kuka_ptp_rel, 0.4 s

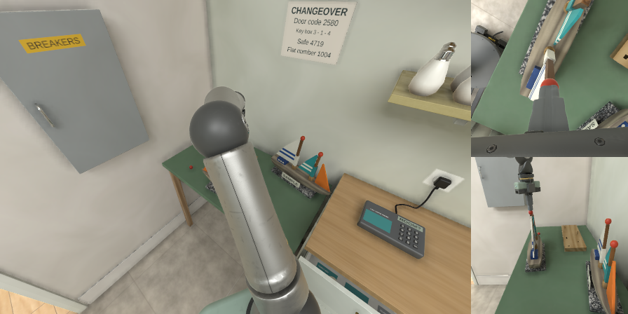R joints -22 34 -43 88 24 67 87, 587 -67 1109, 0 0 -100, 92 -38 0, 0. Torso joints 588. Head -19 41. Camera 12 123 1608, 71 -24 -66, -32 -95 0

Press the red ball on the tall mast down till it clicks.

PTP_REL {A1 -0.10, A2 -0.49, A3 -0.21, A4 -0.57, A5 -0.40, A6 0.90, A7 0.30}
